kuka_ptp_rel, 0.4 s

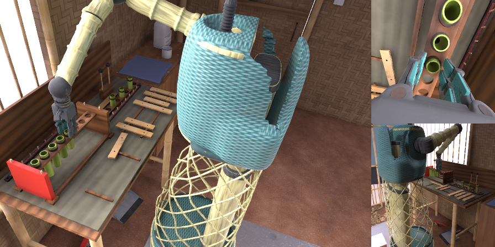R joints 110 -3 49 96 109 48 -2, 651 199 179, 4 0 -100, 100 -5 4, 42. Torso joints 828. Base. Camera -58 1007 1084, 16 -75 -64, -95 -28 10

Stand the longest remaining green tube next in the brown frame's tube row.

PTP_REL {A1 1.55, A2 0.94, A3 1.28, A4 0.97, A5 0.97, A6 1.31, A7 -0.43}
